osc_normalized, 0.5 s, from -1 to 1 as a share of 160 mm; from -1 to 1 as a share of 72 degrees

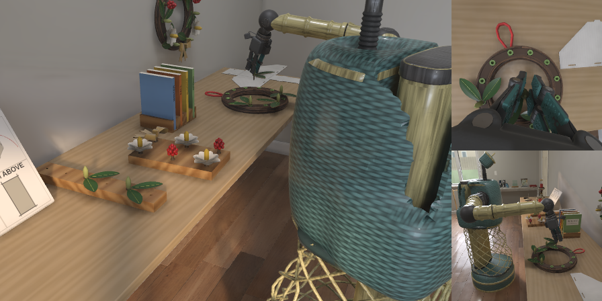R 870 -528 162, 33 1 -94, 1 -100 -1, 14. Base. Camera -457 965 684, 64 -64 -43, -70 -71 2

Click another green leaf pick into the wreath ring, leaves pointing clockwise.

[0.321, -0.607, -0.009, 0.006, 0.005, -0.006, 1.00, 0.000, 0.000, 0.000]
